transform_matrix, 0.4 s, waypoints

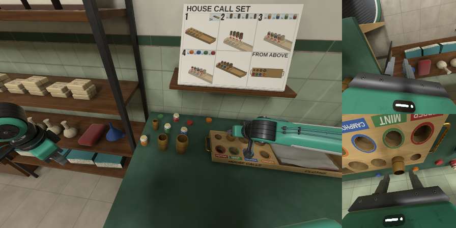R 524 -392 928, 62 -14 -77, 23 97 1, 56. L 439 339 1000, 13 -1 -99, 59 81 7, 24. Base. Head -8 40. Camera 138 -12 1416, 76 -11 -64, -14 -99 0
right matrix: -0.745 0.235 0.624 0.524 0.185 0.972 -0.145 -0.392 -0.640 0.007 -0.768 0.928; gripper: 0.056
left matrix: -0.800 0.586 0.131 0.439 0.589 0.808 -0.012 0.339 -0.113 0.067 -0.991 1.000; gripper: 0.024
base: 0.000 0.000 0.000
head: -0.139 0.698

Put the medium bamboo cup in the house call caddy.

right matrix: -0.752 0.199 0.628 0.483 0.157 0.980 -0.122 -0.303 -0.640 0.007 -0.768 0.948
